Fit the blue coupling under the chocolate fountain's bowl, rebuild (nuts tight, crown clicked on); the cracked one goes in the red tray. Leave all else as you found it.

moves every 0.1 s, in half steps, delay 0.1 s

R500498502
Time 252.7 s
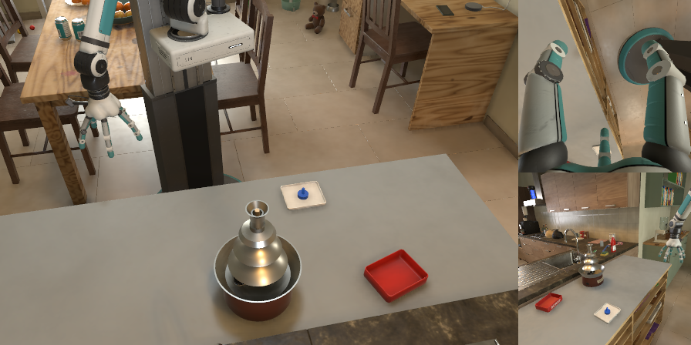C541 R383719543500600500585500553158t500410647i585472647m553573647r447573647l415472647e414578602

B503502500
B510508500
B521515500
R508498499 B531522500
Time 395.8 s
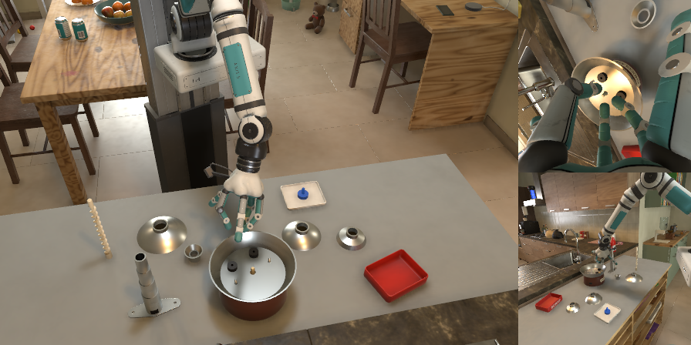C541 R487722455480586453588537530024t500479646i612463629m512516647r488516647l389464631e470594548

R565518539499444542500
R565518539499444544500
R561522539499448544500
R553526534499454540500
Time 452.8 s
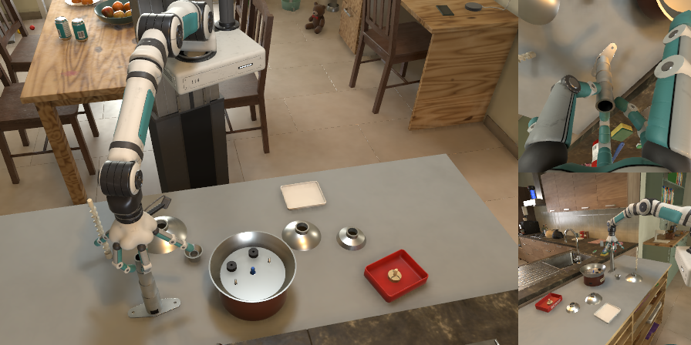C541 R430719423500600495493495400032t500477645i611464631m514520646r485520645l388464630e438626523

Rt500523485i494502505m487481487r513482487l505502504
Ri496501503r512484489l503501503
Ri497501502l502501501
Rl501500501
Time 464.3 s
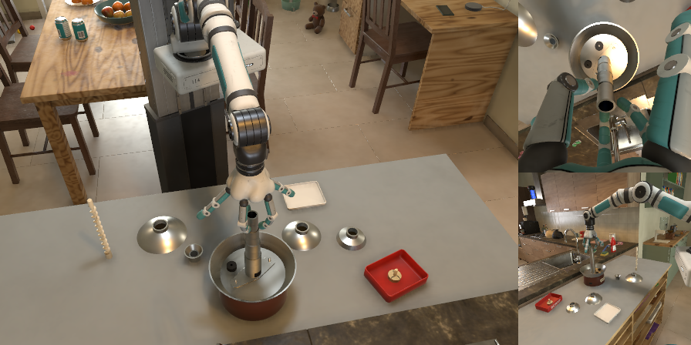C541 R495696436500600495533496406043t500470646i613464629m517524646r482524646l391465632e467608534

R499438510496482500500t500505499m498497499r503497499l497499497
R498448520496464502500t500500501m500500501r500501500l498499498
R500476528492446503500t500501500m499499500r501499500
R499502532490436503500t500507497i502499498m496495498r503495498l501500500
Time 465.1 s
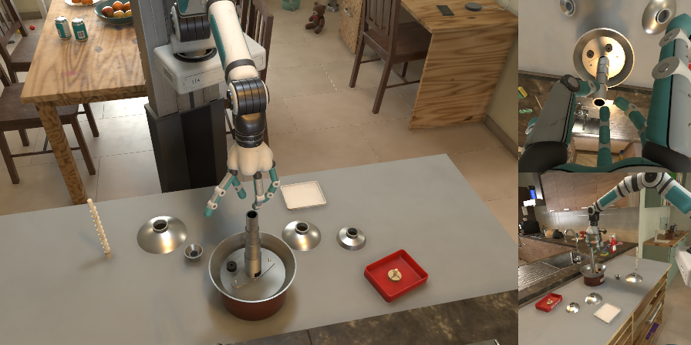C541 R495689445502599484586490451037t500474646i610464632m515521647r484522646l387463629e465593546

R498566524491454507500i504499496m500501500
R499574516494468504500t500496502i503499498r499502501
R499574510496482502500m501501501
R498572506498490502500i503499497
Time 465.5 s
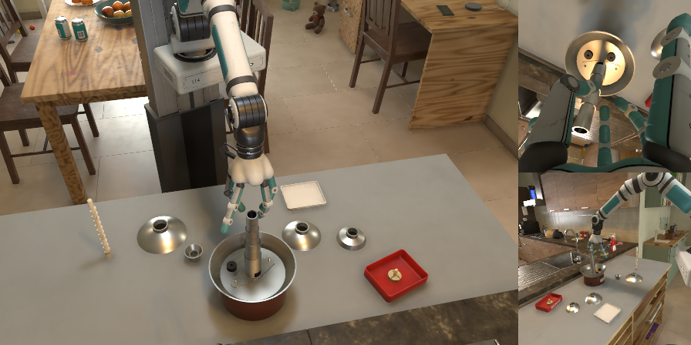C541 R496704450503598479598493481036t500474646i611464631m515521646r485521647l388463630e465591547

R498566504
R498564504
R498564502
R498564502
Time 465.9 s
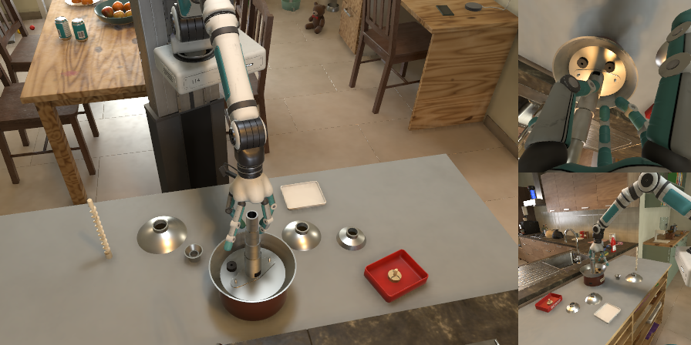C541 R495719450503598479598493484036t500474647i613463629m515521647r485521646l388463630e467597542

R498562502
R500562502
R500558502
R498546502
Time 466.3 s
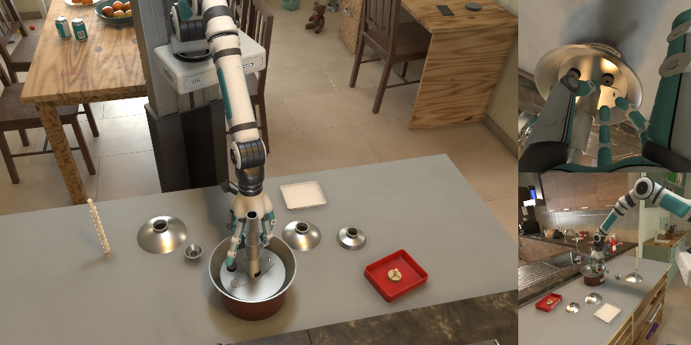C541 R496733450503598479598493484036t500474647i613463629m515521647r485521646l388463630e469604537

R498524502
hold
hold
hold
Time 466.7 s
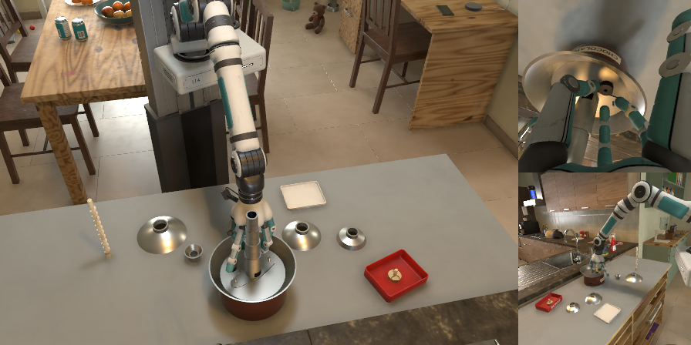C541 R495738450503598479598493484036t500474647i613463629m515521647r485521646l388463630e469608535

R498510500
R498522500t500504498i499500501m498497498r501498499
R498526500t500501500i500499500m499499500r500499500
R500522500t500502499i499500501m499498499r501499499
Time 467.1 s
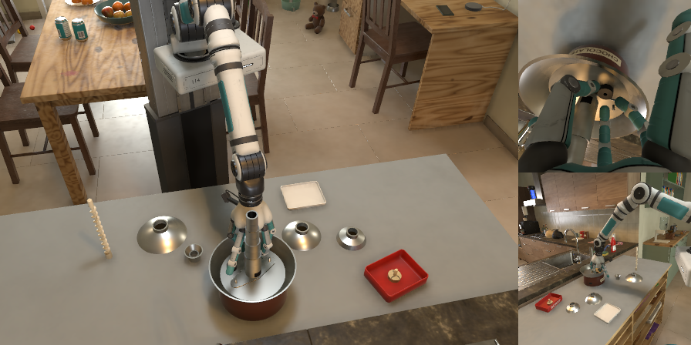C541 R495742450503598479598493484034t500476646i613463629m514520646r485520646l388463630e470610534

R500512502t500504499i498501502m498497499r502497499l502501502
Rt500499501i500501500m500500501r500500501l500500499
Rm501501501
Rt500499501m501501501
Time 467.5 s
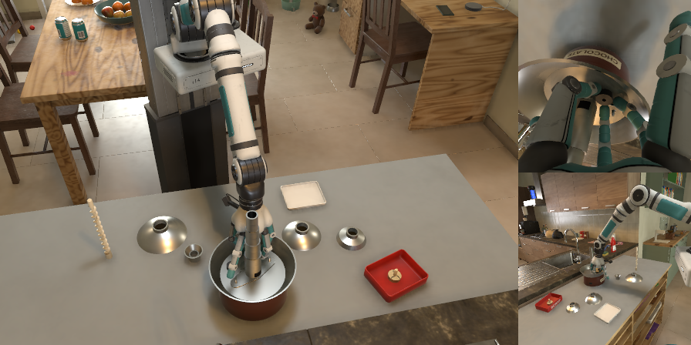C541 R496744450503598479598493484029t500478645i611464631m513518646r486519645l389464631e470612533

Rt500504500m498497500r502497500
Rt500505500m497496500r503496500
Rt500505500m497496500r503496500l499500500
Rt500504500m497496500r503496500
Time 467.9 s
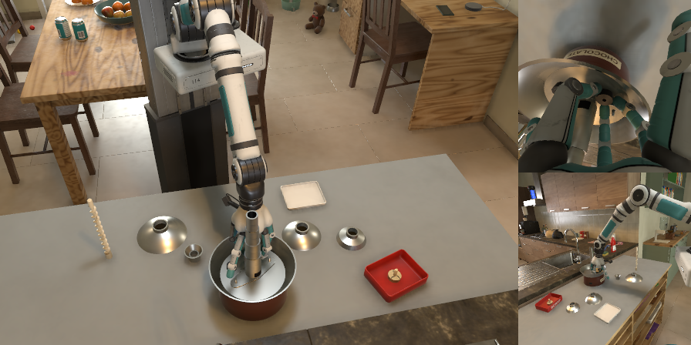C541 R496744450503598479598493484026t500479647i613464629m512517647r487517647l388463629e470612533

Rt500503499i499500501m499498499r501498499l500500501
Rt500505497i496501504m497496497r503496497l505502505
Rt500508495i494502505m496494496r505494496l506502505
Ri494502505l508502507
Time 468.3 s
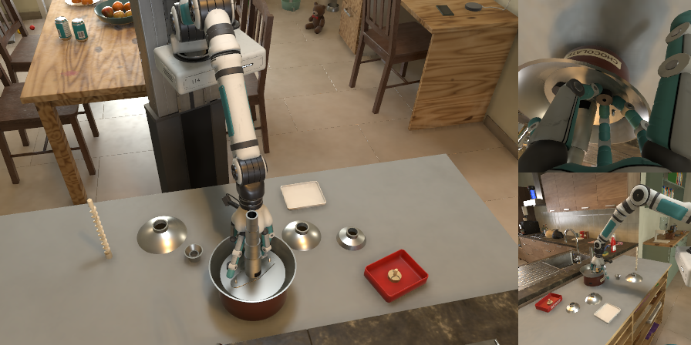C541 R496744450503598479598493484023t500481647i611464631m512516646r488516646l389464631e470612533

Rt500509496i494502505m495494497l508502506
Rt500508496i494502505l505502504
Ri494502505l504501503
Ri494502504m495493496
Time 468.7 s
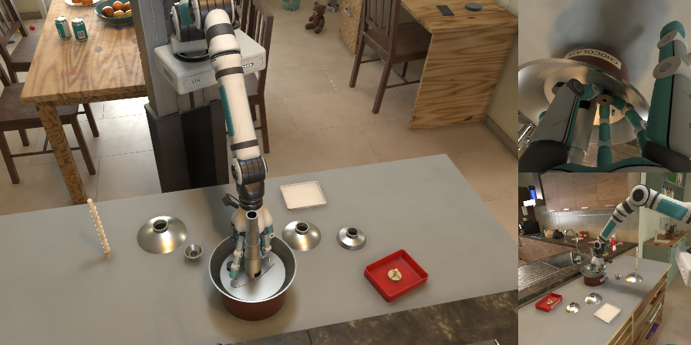C541 R496744450503598479598493484022t500482646i605466636m511516647r488516646l399467639e470612533

R498494502i495501503r505494496
R498478500500502500500
R502464500502506500500i495501503
R508472501502516500500
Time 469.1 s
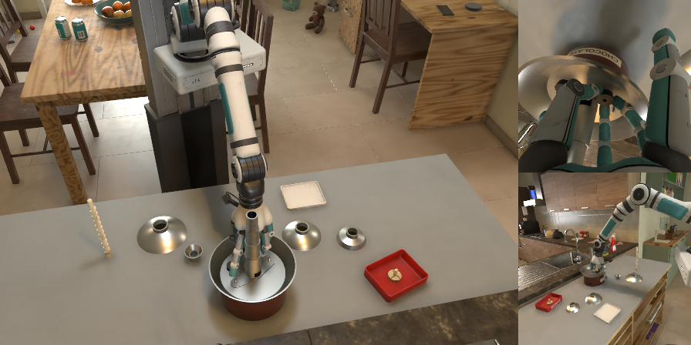C541 R496741450503598479598493482022t500481646i598468641m511516647r488516646l400467640e470611534

R514488499500528500500
R516498499500534500500
R516498499500534500500
R516498497500532500500
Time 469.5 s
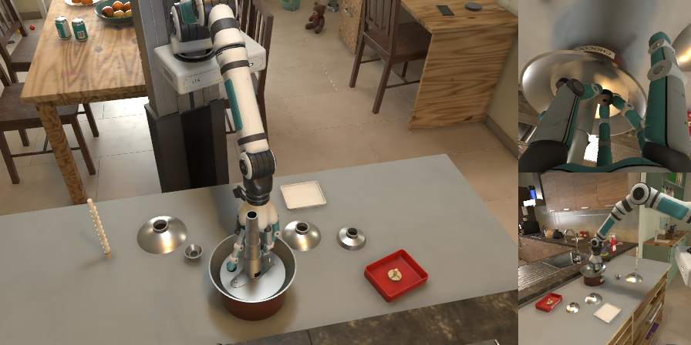C541 R499739449498598480592494462022t500481646i594469643m511516647r488516646l400467640e472610535

R516498495500532500500
R514498495500534500500
R515498493498534500500
R515498491498534500500
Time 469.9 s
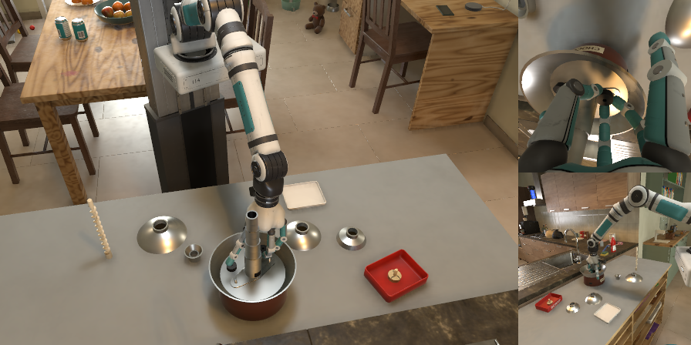C541 R502739448493598481580494440022t500481646i594469643m511516647r488516646l400467640e475613534

R513500491500532500500
R511500491500530500500
R509500493500528500500
R506498494500522500500
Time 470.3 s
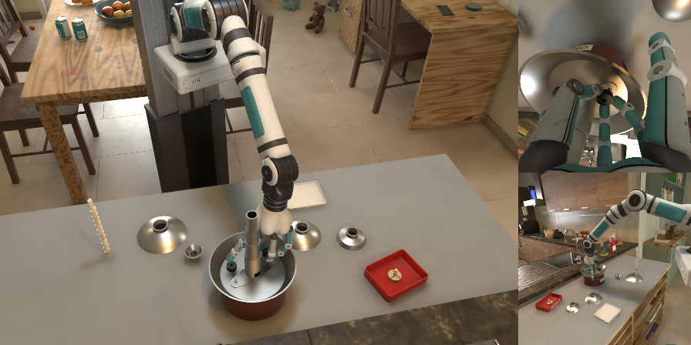C541 R505739446489598483564494423022t500481646i594469643m511516647r488516646l400467640e478618533

R504498496500516500500
R502498498
hold
Ri499501500r505495497
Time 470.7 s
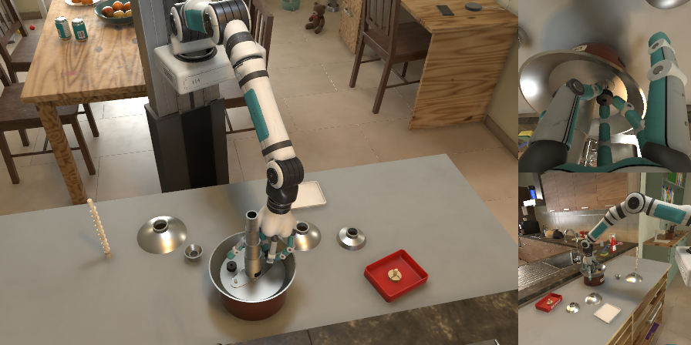C541 R506739445487598484556494417022t500481646i594469643m511516647r488516646l400467640e479621532

hold
R498498502500500498500
R496500502504502494500i497501501m495492495
R494502500507502491500i496501502
R496506500507500492500
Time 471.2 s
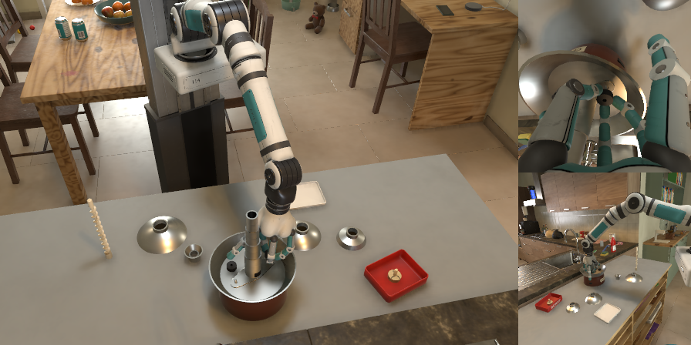C541 R506739445489598486555494417022t500481646i592470644m511515646r489516646l400467640e479621532

R498512502502502496500
R498512502500506498500
R498508502500512500500
R498502500500520500500
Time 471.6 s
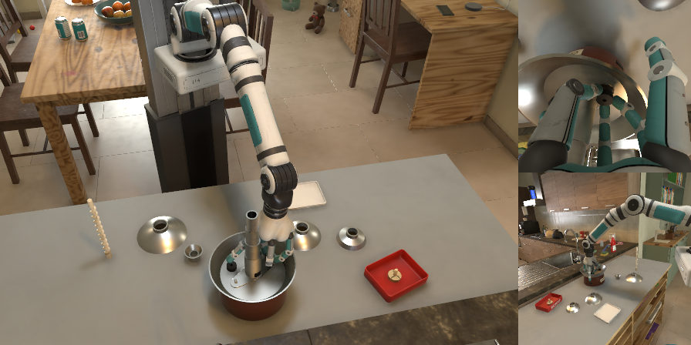C541 R506742445492599488552494415022t500481646i589471645m512515646r489516646l400467640e478623531

R498498502500526500500
R498500502500524500500
R498500502500516500500
R498498502500508500500m494494496r503495498
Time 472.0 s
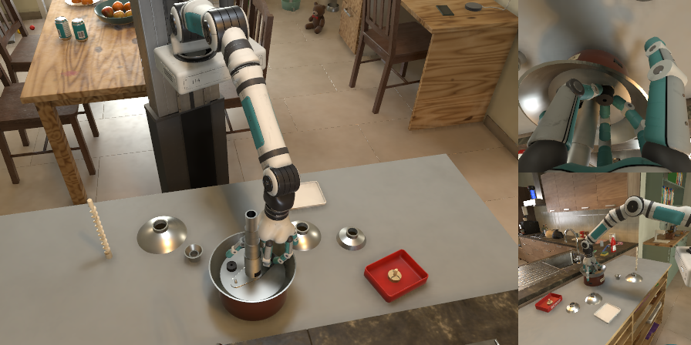C541 R506742445489599490537494407022t500481646i589471645m512515646r489516646l400467640e478624530

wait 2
Rt500506497m495495497r503496498
Rt500502499m499498499r501499499
Rt500499500m501500500r500501500
R498500502m501500500
Rt500499500m500501500r500501500
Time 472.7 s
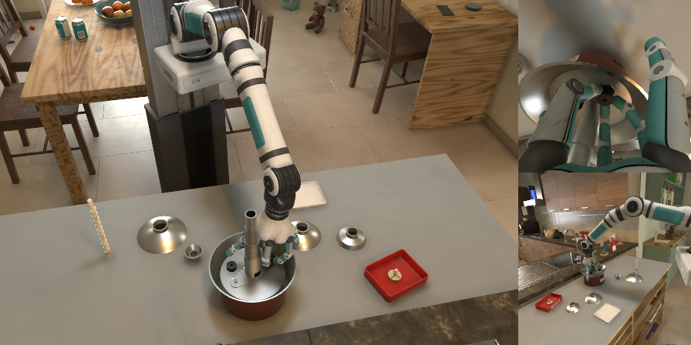C541 R506742445489599490535494407025t500480646i589471645m513516647r488517646l400467640e479625530

Rt500499500m501501500r499501500
Rt500497500m502503500r498503500
Rt500496500m503504500r497504500
Rt500496500i506498497m502503500r498503500l497499498
Rt500497500i513496492l494498495
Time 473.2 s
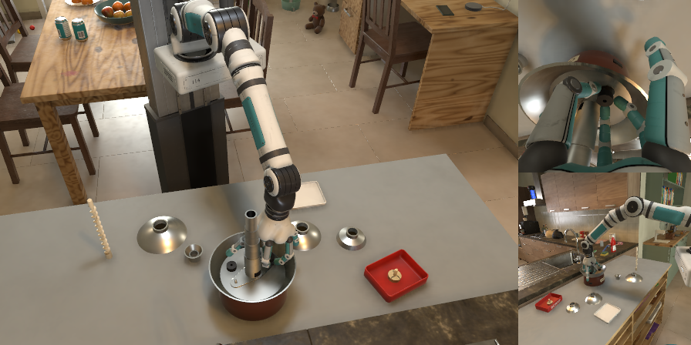C541 R506743445489599490535494407032t500477646i589471645m515519647r486520646l400467640e479625530

Ri516495490m500501500r499500500l492498493
Ri513496491r499500500l493498494
Ri511496492l493498495
Ri508497493l495498496
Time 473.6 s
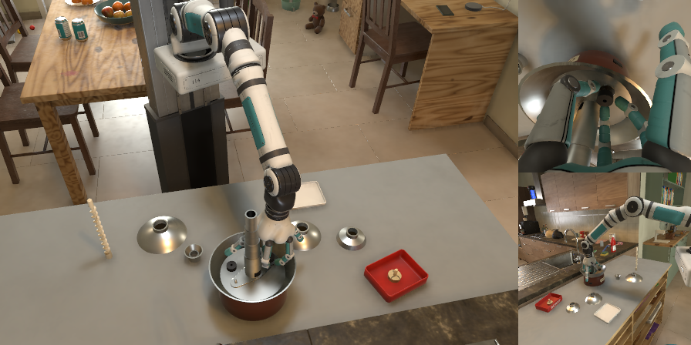C541 R506742445489599490535494407035t500474646i605466636m515521647r485521647l396466637e479625530

Ri506498495
R498494500l494498495
R498478500498500498500
R500464500492500499500i501500499
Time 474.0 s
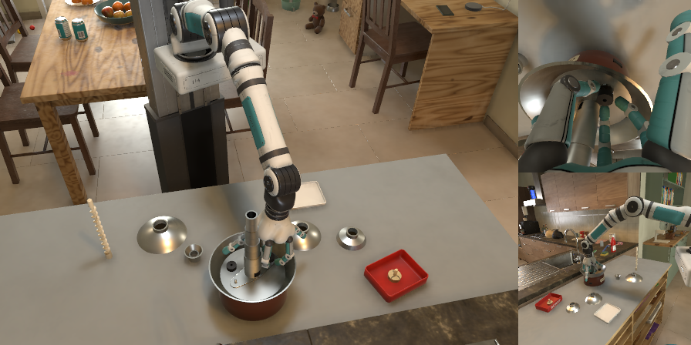C541 R506742445489599490535494407035t500474646i612463630m515521647r485521647l390464632e479625530

R502466498482498501500
R504478494474496500500
R507486491470494500500
R507490489470494502500
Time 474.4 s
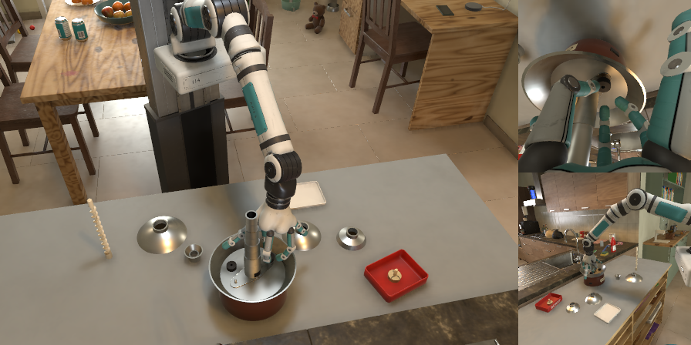C541 R507736443489596475537480409035t500474646i613464629m515521647r485521647l389464631e479617534

R505496486470494502500
R503500484472496500500
R501502488480496500500
R498502494486498501500
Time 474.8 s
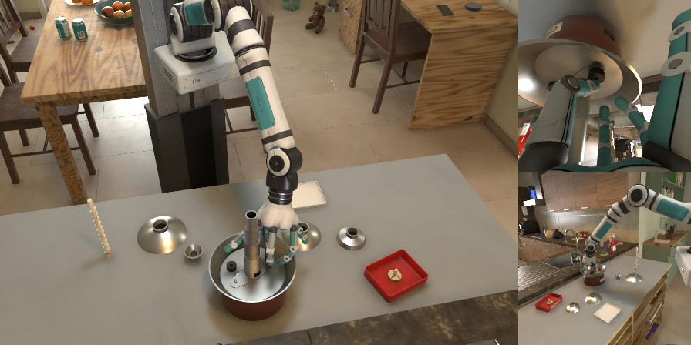C541 R508735439490589455541463417035t500474646i613464629m515521647r485521647l389464631e480613536

R488506501
R481510511
R486506521
R502502528t500497502
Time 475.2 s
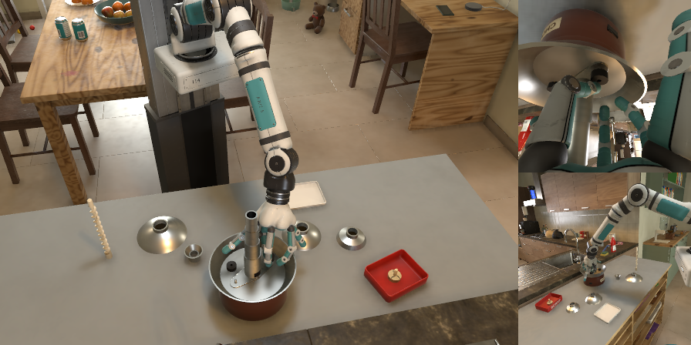C541 R506737440490587451541459419033t500478645i613464629m515521647r485521647l389464631e480612537

R520500522t500495502
R529500508t500495502
R525500488t500494502
R512502475t500495502
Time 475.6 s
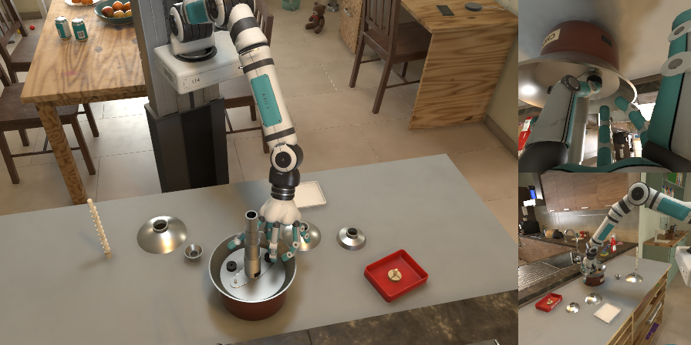C541 R511736442489587451541459419035t500476646i613464629m515521647r485521647l389464631e482611538

R494504471
R478506478t500496502
R468506495t500496502
R467504515
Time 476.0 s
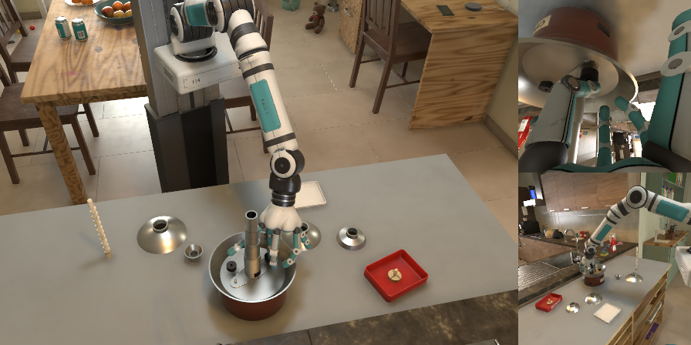C541 R510737437490587451541459419034t500476646i613464629m515521647r485521647l389464631e482614536

R480502528t500493503
R499502534t500491504
R518502522
R527502508t500491503
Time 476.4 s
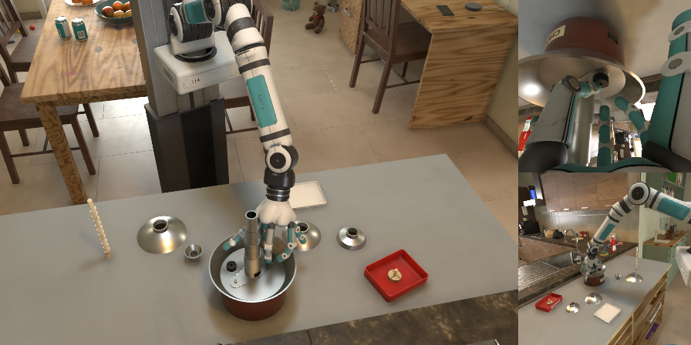C541 R507736443490586451541459419034t500476646i613464629m515521647r485521647l389464631e480611538

R527504490t500491503
R518506477
R498508474
R482510478
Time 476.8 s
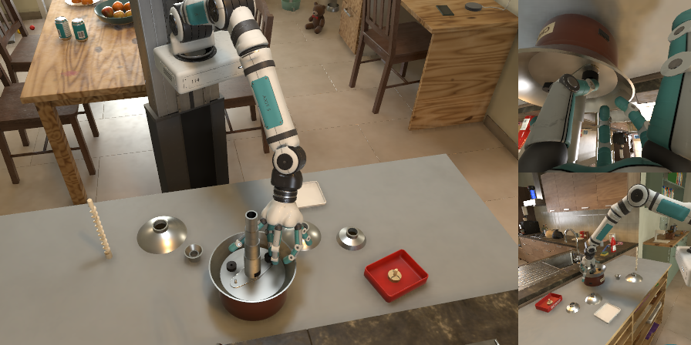C541 R511736440489587451542460419037t500472647i613464629m515521647r485521647l389464631e482613537

R470512494
R469510512t500495502
R480506526
R495504534t500491503
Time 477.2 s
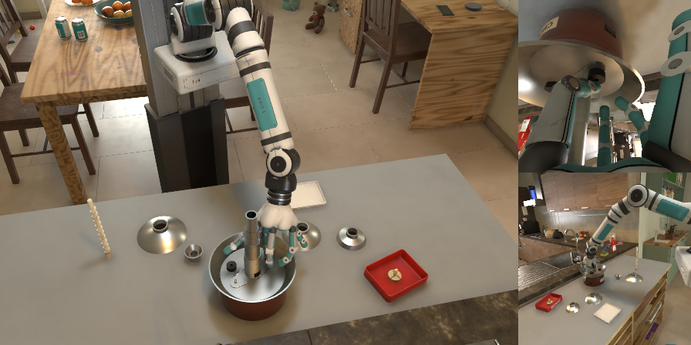C541 R507737439490587451541459419034t500477646i613464629m515521647r485521647l389464631e480613537

R516502523
R527502508t500490504
R525504490
R516506477
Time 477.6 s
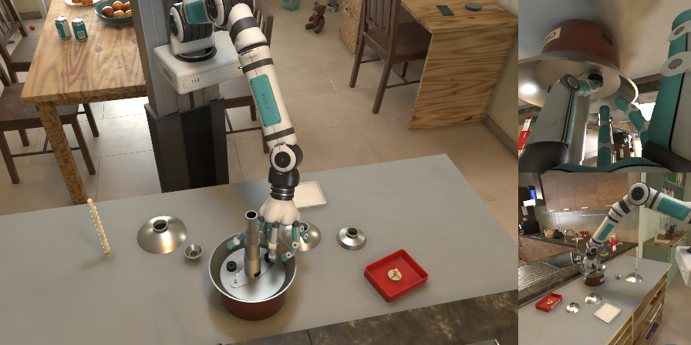C541 R510736442489586451541459419036t500473647i613464629m515521647r485521647l389464631e482611538

R498508474
R480512476t500495502
R468512493
R467510513t500495502
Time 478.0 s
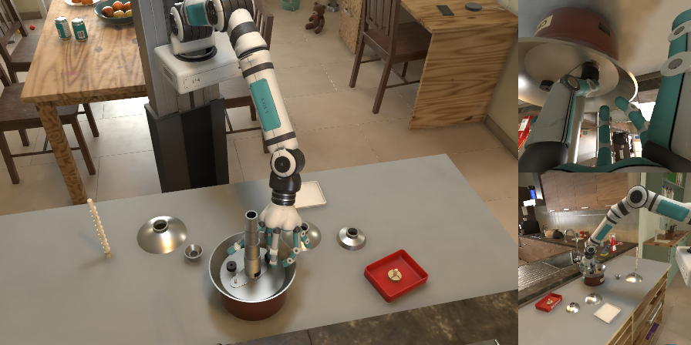C541 R509736438489587451541460419036t500474647i613464629m515521647r485521647l389464631e482614536

R480508526
R497504534t500491503
R516502525t500490503
R527502508t500490503
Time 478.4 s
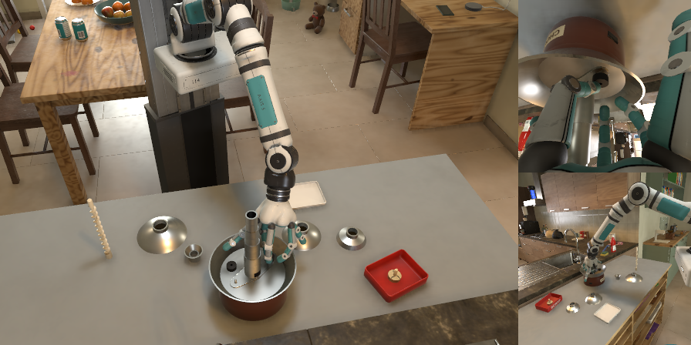C541 R508737442490587451541459419035t500476646i613464629m515521647r485521647l389464631e480611538

R527504490t500491503
R518506477
R498508474
R480512478
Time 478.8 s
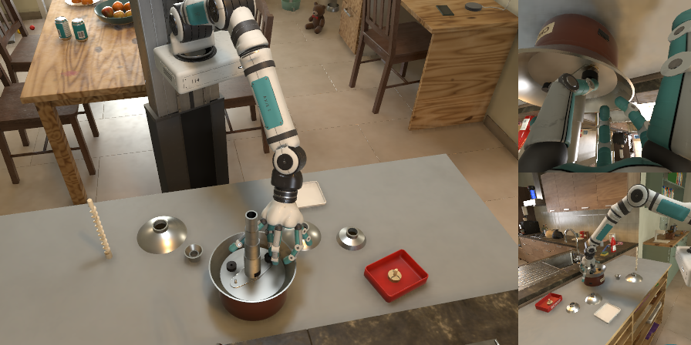C541 R511736439489587451542460419038t500471647i613464629m515521647r485521647l389464631e482613537

R468512495t500496502
R469510512
R480506526t500493503
R495504534
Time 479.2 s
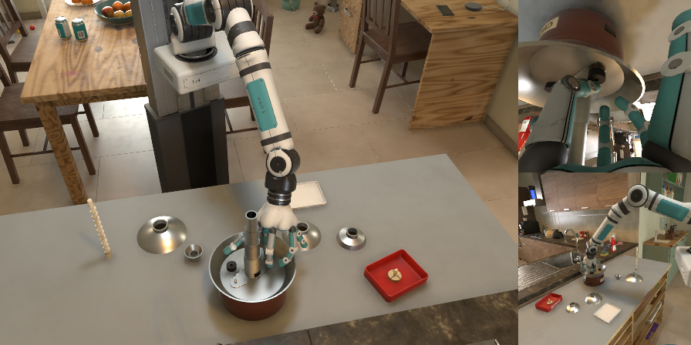C541 R507737439490587451541459419034t500476646i613464629m515521647r485521647l389464631e480613537

R516502523
R527502508t500491503
R527504490
R518506477
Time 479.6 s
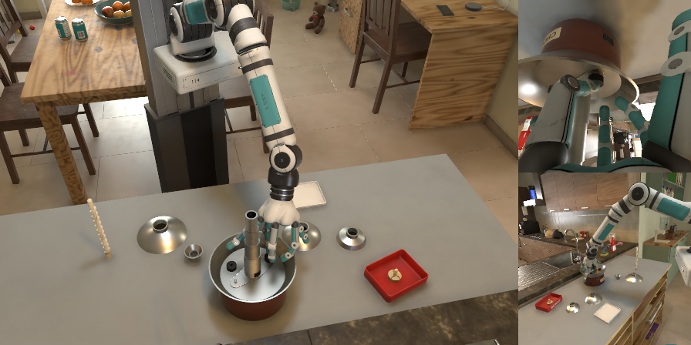C541 R509736442489586451541459419036t500474647i613464629m515521647r485521647l389464631e482611538

R498508474
R482512478t500496502
R470512494t500497502
R469510512t500496502
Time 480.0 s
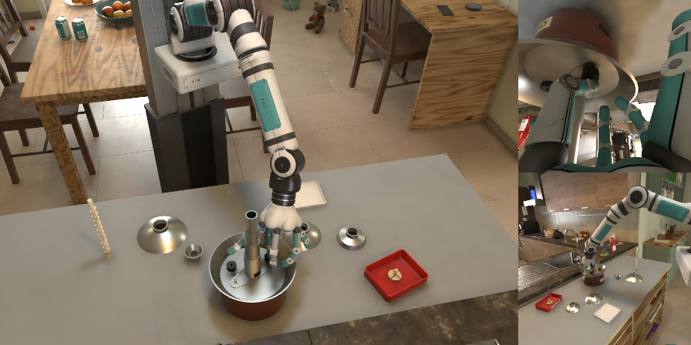C541 R510737438489587452542460419036t500473646i613464629m515521647r485521647l389464631e482615536

R480506526
R495504534
R516502523
R527502508t500491503
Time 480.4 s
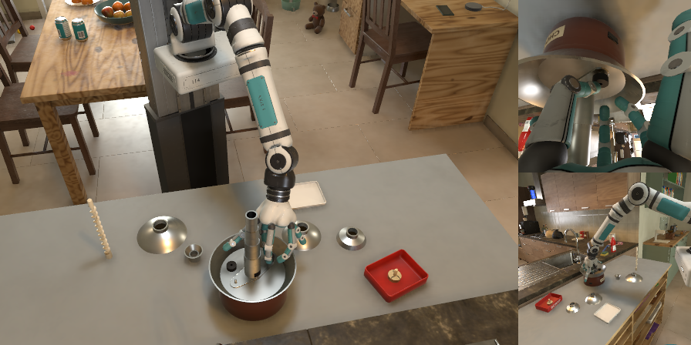C541 R507737442490587451541459419034t500476646i613463629m515521647r485521647l389464631e481611538

R525504490t500492503
R516506477
R498508474
R482508476
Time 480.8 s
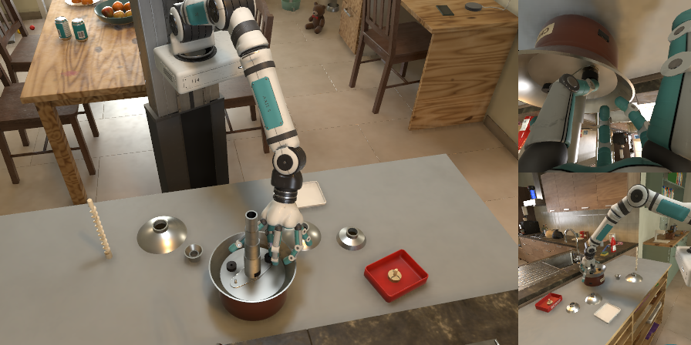C541 R511736440489587451542460419037t500472647i613464629m515521647r485521647l389464631e482614537

R471500490t500496502
R470492502
R479492506t500496502
Rt500498501
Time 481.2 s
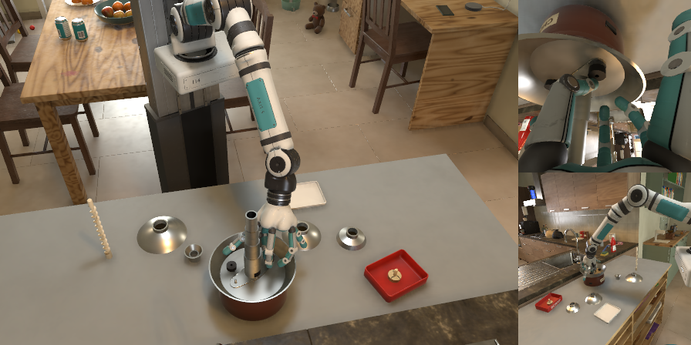C541 R507736438489587451541459419038t500470648i613464629m515521647r485521647l389464631e480613536

R498496502t500500501
Rt500501500
Rt500502499
Rt500504498
R501500510
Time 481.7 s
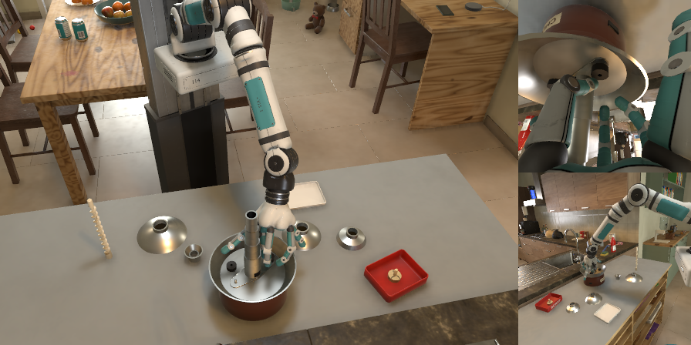C541 R506736438490587451541459419038t500471649i613464629m515521647r485521647l389464631e480612537

R508502525500498498500
R516504529
R521508520500498500500
R520508502
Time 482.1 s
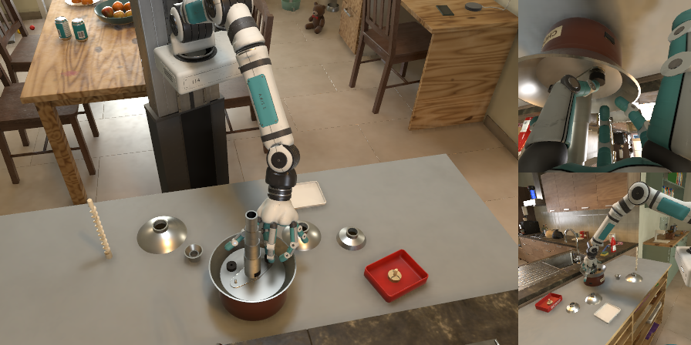C541 R509736442491587451542459419036t500474647i613464629m515521647r485521647l389464631e481611538

R516506481
R504504472t500499500
R486506473
R471506488
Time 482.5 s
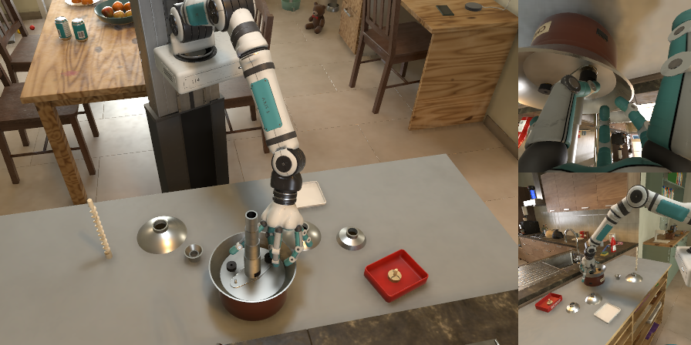C541 R511737439490587451542459419034t500476646i613464629m515521647r485521647l389464631e482614537

R465502507t500496502
R472500522
R489500531t500493503
R510500529t500492503
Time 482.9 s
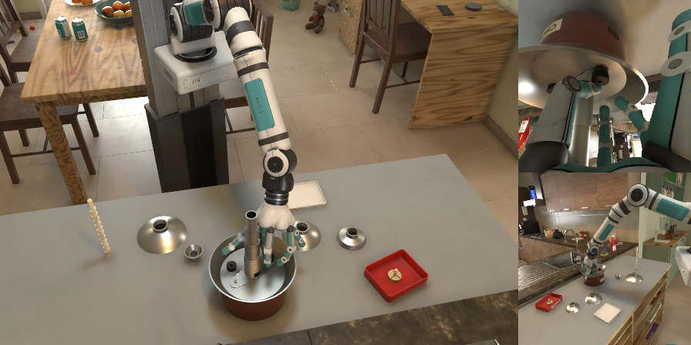C541 R506737440491587451542459419033t500478645i613464629m515521647r485521647l389464631e480612537

R525500516t500492503
R528500498t500492503
R522502482
R506506474
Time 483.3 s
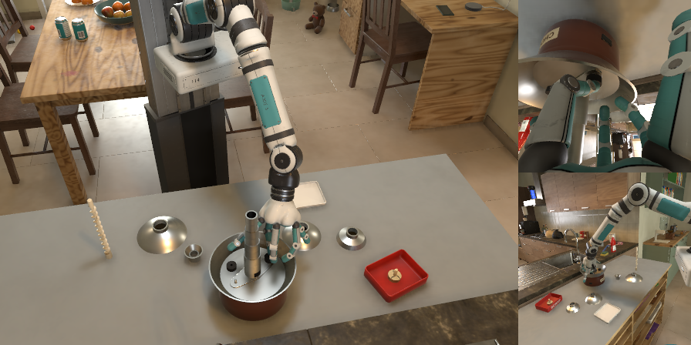C541 R511737442490587451543459419036t500474646i613463629m515521647r485521647l389464631e482612538

R488508473
R475510484
R468508503
R472506520
